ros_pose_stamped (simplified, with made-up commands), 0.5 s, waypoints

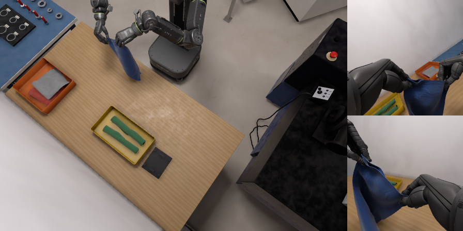R 624 -35 1069, 18 66 -73, 98 -6 20, 0, tips 13 34 105, 18 41 105, 3 41 106, -11 38 103, -23 40 92. L 629 67 1154, 29 -45 -84, -86 27 -44, 0, tips 14 -34 105, 19 -45 106, 3 -39 106, -10 -38 102, -24 -40 92. Base. Camera 1031 669 2095, -24 -16 -96, -55 83 0
right_pose: {position: {x: 0.6240, y: -0.0355, z: 1.0686}, orientation: {x: -0.651, y: -0.664, z: -0.322, w: 0.177}}
right_gripper: {position: 0.0000}
right_thumb: {thumb_x: 0.0129, thumb_y: 0.0341, thumb_z: 0.1051}
right_index: {index_x: 0.0181, index_y: 0.0413, index_z: 0.1053}
right_middle: {middle_x: 0.0032, middle_y: 0.0406, middle_z: 0.1063}
right_ring: {ring_x: -0.0108, ring_y: 0.0384, ring_z: 0.1026}
right_little: {little_x: -0.0233, little_y: 0.0399, little_z: 0.0918}
left_pose: {position: {x: 0.6294, y: 0.0669, z: 1.1543}, orientation: {x: 0.538, y: -0.795, z: 0.280, w: 0.005}}
left_gripper: {position: 0.0000}
left_thumb: {thumb_x: 0.0141, thumb_y: -0.0337, thumb_z: 0.1048}
left_index: {index_x: 0.0187, index_y: -0.0446, index_z: 0.1062}
left_middle: {middle_x: 0.0032, middle_y: -0.0390, middle_z: 0.1059}
left_ring: {ring_x: -0.0102, ring_y: -0.0379, ring_z: 0.1021}
left_little: {little_x: -0.0235, little_y: -0.0402, little_z: 0.0918}
base: {forward: 0.0000, left: 0.0000, turn_left: 0.000}

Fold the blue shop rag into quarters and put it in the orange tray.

right_pose: {position: {x: 0.6071, y: -0.0825, z: 1.1486}, orientation: {x: -0.643, y: -0.705, z: -0.289, w: 0.073}}
right_gripper: {position: 0.0002}
right_thumb: {thumb_x: 0.0184, thumb_y: 0.0741, thumb_z: 0.0790}
right_index: {index_x: 0.0151, index_y: 0.0195, index_z: 0.0936}
right_middle: {middle_x: 0.0044, middle_y: 0.0276, middle_z: 0.0985}
right_ring: {ring_x: -0.0107, ring_y: 0.0388, ring_z: 0.1025}
right_little: {little_x: -0.0226, little_y: 0.0396, little_z: 0.0916}
left_pose: {position: {x: 0.6057, y: 0.0393, z: 1.1993}, orientation: {x: 0.548, y: -0.787, z: 0.285, w: -0.004}}
left_thumb: {thumb_x: 0.0188, thumb_y: -0.0723, thumb_z: 0.0797}
left_index: {index_x: 0.0145, index_y: -0.0199, index_z: 0.0927}
left_middle: {middle_x: 0.0048, middle_y: -0.0271, middle_z: 0.0984}
left_little: {little_x: -0.0231, little_y: -0.0407, little_z: 0.0917}
base: {forward: 0.0000, left: 0.0002, turn_left: 0.000}
